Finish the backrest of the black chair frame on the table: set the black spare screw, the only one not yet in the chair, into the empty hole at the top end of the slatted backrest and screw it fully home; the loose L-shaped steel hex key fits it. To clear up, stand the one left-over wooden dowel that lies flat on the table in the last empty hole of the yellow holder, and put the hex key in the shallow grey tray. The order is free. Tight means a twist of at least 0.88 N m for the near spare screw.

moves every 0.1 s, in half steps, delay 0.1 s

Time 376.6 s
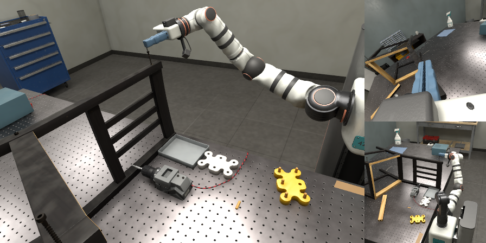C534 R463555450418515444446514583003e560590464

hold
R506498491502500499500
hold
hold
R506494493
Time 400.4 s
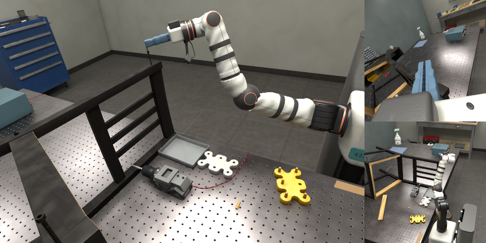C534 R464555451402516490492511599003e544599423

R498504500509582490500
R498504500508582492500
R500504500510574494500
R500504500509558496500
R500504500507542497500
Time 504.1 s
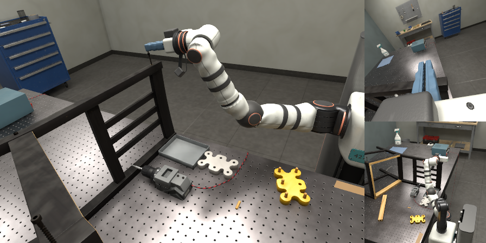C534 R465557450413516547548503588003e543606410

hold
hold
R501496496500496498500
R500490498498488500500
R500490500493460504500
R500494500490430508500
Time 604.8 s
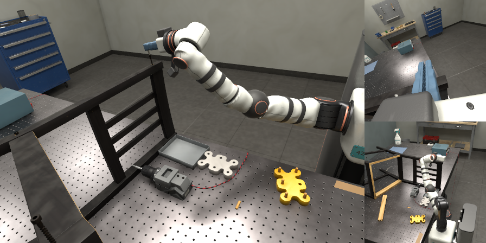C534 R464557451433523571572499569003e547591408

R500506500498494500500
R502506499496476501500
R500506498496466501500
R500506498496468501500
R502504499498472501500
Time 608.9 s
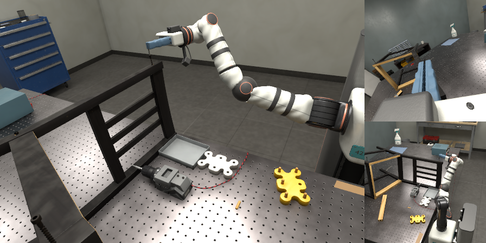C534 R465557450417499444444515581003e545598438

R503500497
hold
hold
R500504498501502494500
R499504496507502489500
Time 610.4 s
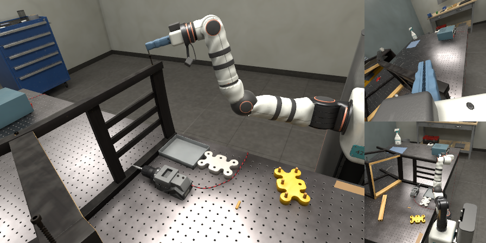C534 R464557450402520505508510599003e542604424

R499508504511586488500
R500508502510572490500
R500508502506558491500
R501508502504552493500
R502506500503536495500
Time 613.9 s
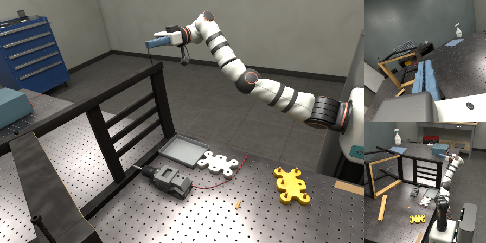C534 R465556450421495438438515577003e548592439

R502504499500504500500
R502506499500506500500
R503504497500504500500
R505504497502504499500
R507504497503504497500
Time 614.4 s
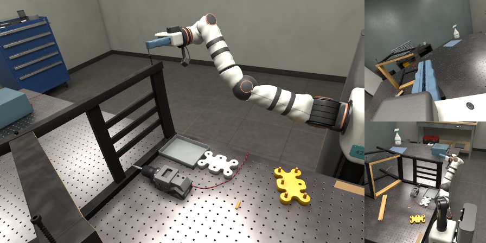C534 R465556450419495442442515580003e545599439

R505504497503504497500
R503506497503504495500
R501502496504504493500
R503500497503502495500
R503500497
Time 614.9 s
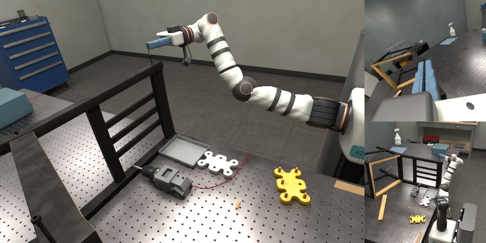C534 R465557450417501445445515582003e545597437

hold
hold
R501504496503500495500
R499504496506502491500
R499506494509504488500
R499506496509506488500
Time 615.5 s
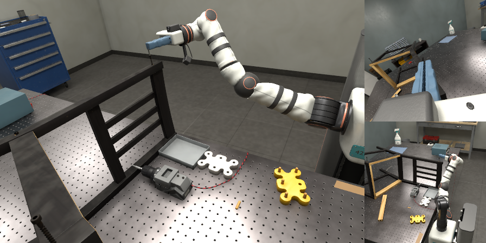C534 R465557450416505446447515583003e548590436

R499506496509516488500
R499506498507530487500
R497506497507542489500
R499506498508550492500
R499506498508558494500
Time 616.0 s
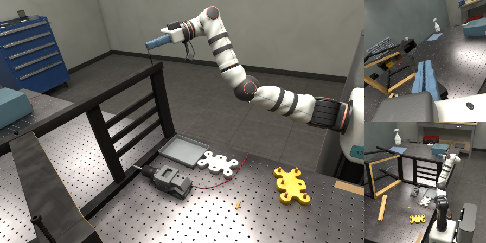C534 R465557450408516465467514593003e544596430

R498506500508568492500
R498508501510580490500
R498508501511586488500
R500508502509584488500
R500508502509572490500
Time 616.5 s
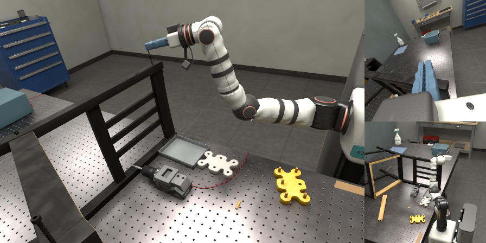C534 R464557450407522529531507595003e542603415

R500508502506558491500
R500508502504552491500
R500506500503536495500
hold
R502506500498494500500
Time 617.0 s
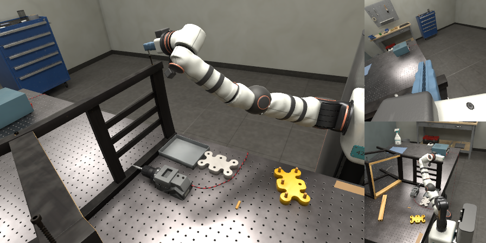C534 R464557450434523572574499568003e547591408

R502506500496476501500
R500506498496468501500
R502506499496468501500
R502504499498472501500
R500504498498476500500
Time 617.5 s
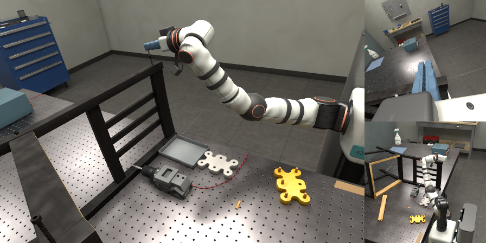C534 R464557450418523553555503584003e543600410

R500504498498484500500
hold
hold
R500496498500498498500
R500490498498490500500
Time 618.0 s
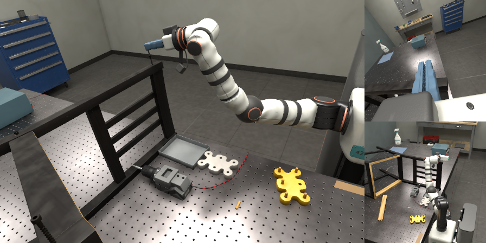C534 R464557450413523544546504589003e543601411

R500492498493456504500
R500494498490420508500
R504494499489406512500
R508494500488406516500
R511494498490426518500
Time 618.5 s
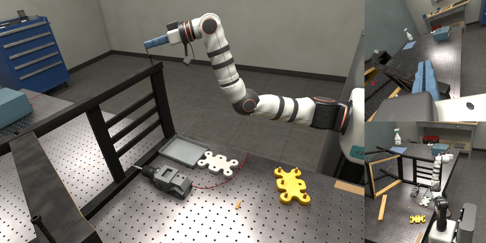C534 R463556450402520496498511599003e542600423

R511496496490450518500
R507498497490464516500
R504498501491466514500
R505500503489468514500
R508500500489474514500
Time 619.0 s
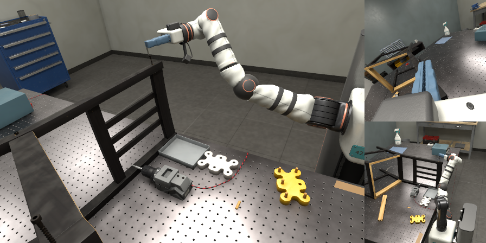C534 R464555450415503447448515584003e547593435

R504504499
R505504497500500502500
R506502493502502500500
hold
hold
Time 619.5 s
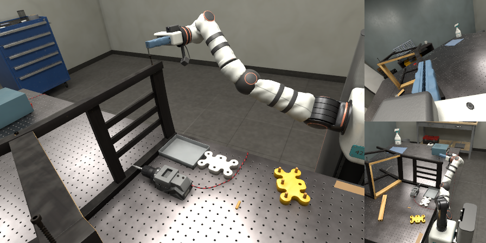C534 R465556450421495439439515578003e548592439

R502502499
R502504499500502500500
R502504499500506500500
R504504499502506499500
R505504497502504499500
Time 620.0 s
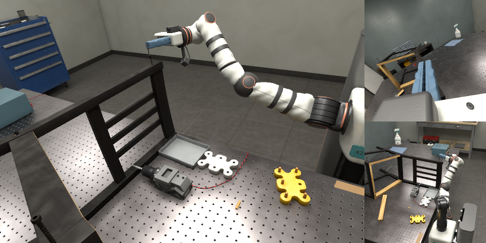C534 R465556451420495441441515579003e546597439

R507504497502504499500
R504504499503504497500
R502504499504504493500
R503502497506504493500
hold
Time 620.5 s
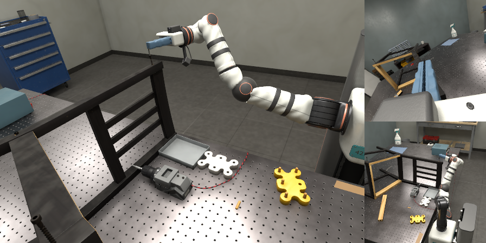C534 R466557450417499444444515582003e546597438

hold
hold
R500504498503502495500
R499506496507502489500
R499506496507504487500
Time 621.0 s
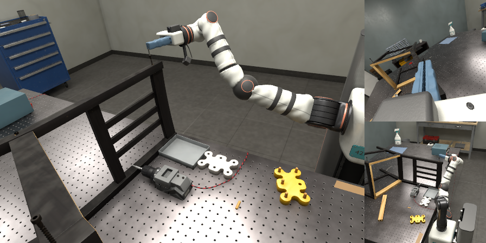C534 R465557450417502445446515583003e546595437

R499506496507508487500
R499506496509516488500
R499506498509528488500
R499506498509542490500
R499506498508552492500
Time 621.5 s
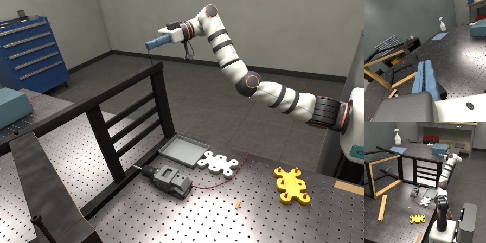C534 R465557450409515461462514592003e544596430

R499506498508558492500
R498506500508568492500
R498508501509580490500
R498508501509586490500
R500508502510584490500
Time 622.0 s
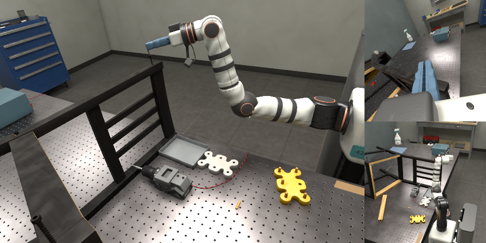C534 R464557450405522521523508597003e542603415

R500508502509572490500
R500508502506558491500
R500508502504552491500
R500506500504538493500
hold
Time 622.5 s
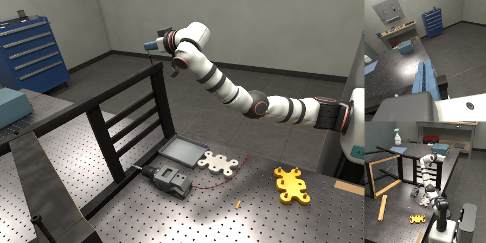C534 R464557450433523571572499569003e547591408

R502506500496492499500
R502506500496474501500
R502506499495466503500
R502506499495468503500
R502504499498474501500
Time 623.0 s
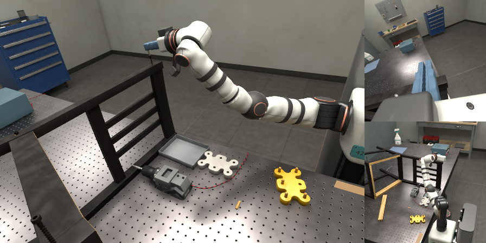C534 R464557450421523557559502581003e544599409

R500504498498476500500
R500504498498484500500
hold
hold
hold
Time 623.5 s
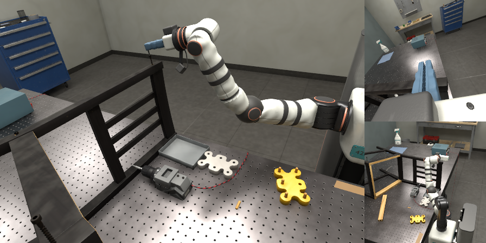C534 R465557450413523545547504588003e543602411

R500502498499500498519
hold
hold
hold
hold
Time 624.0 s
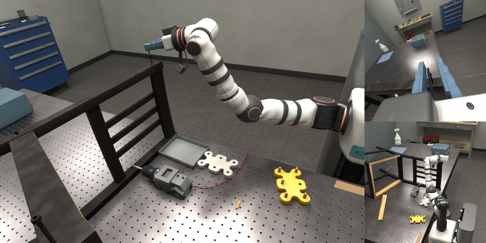C534 R464557450414524545547504588025e543601411

R503498497
R501500494
R501500496
hold
hold
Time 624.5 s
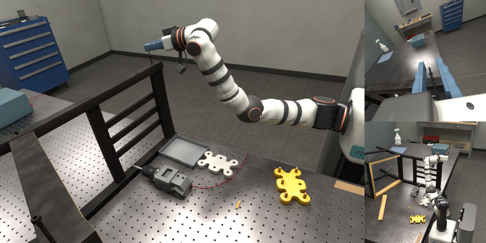C534 R464557449414524545547504588025e543601410

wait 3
R502498500
hold
R504498501
hold
hold
R502508500506500510500
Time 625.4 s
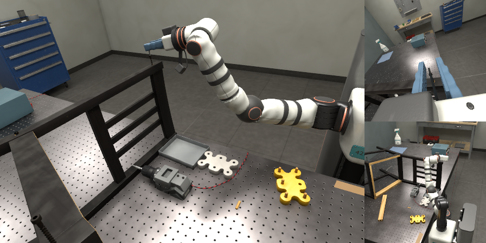C534 R464557450414524545547504588025e543601410

R502514500510500519500
R500512500510500521500
R502506500509500516488
R504500501506500510500
R503498503
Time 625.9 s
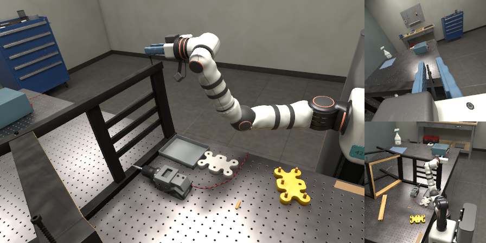C534 R464560450412509546547504588025e540616419

R504498501
hold
hold
R502500500500500500487
hold
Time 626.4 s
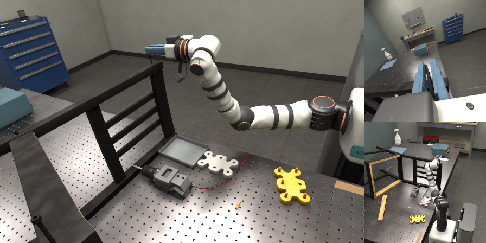C534 R464560450411507546546504589004e540617421

hold
hold
R502498499
hold
hold
R500500502496500491500
